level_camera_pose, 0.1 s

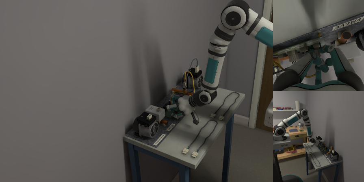R 112 969 1351, -63 64 44, -67 -73 12, 38, tips 0 28 100, 9 4 141, 16 22 108, -15 21 107, -17 -5 146. Base. Camera 1010, -5 52 85, 100 9 0
R528742588437564544433427512038t500500500i500500500m500500500r500500500l500500500 B500500500

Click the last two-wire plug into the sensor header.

R529742587437564544440424523039i491494495m500500501r499501502l517503491
